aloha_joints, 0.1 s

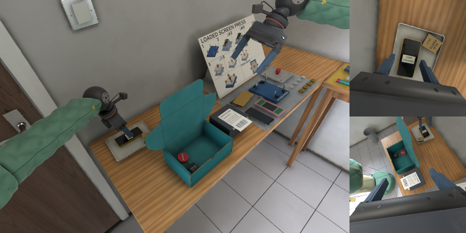R joints 120 63 -96 112 -46 71 -37, 661 -221 312, 3 64 -77, 100 -6 0, 110. L joints 110 42 -114 91 -65 67 -41, 871 204 50, 4 -27 -96, -99 -14 0, 66. Torso joints 458. Base. Camera 247 250 639, 67 -30 -68, -48 -87 -9
[1.924, 0.734, -1.996, 1.584, -1.131, 1.164, -0.717, 0.60, 2.101, 1.096, -1.677, 1.957, -0.804, 1.241, -0.643, 1.00, 0.458, 0.000, 0.000, 0.000]

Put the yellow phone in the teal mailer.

[1.921, 0.734, -1.997, 1.586, -1.134, 1.160, -0.715, 0.60, 2.101, 1.096, -1.677, 1.956, -0.803, 1.242, -0.644, 1.00, 0.458, 0.000, 0.000, 0.000]
